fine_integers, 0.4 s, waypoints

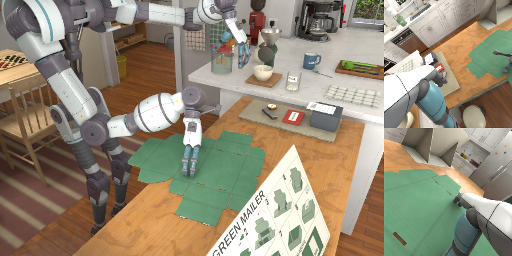R 676 -109 -3, 0 -2 -100, 32 -95 2, 119, tips 23 -44 130, 30 160 130, 5 160 132. L 632 298 292, -34 1 -94, -94 0 34, 119, tips 22 14 152, 30 -130 154, 6 -130 154. Base. Camera 1133 -930 725, -42 74 -52, 87 48 -2
67600,-10940,-257,30842,5018,-38,11900,2283,-4446,13004,3003,15975,13037,458,16032,13159,63154,29798,29154,20312,-20360,-3669,11900,2153,1366,15190,2990,-12960,15360,581,-13012,15448,0,0,0

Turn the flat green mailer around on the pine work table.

67535,-10264,-1064,30800,5592,-108,11900,2232,-4331,13088,2994,16008,13007,658,15532,13459,63300,29836,29092,20306,-20352,-3670,11900,2153,1366,15190,2990,-12960,15360,581,-13011,15448,4,5,3
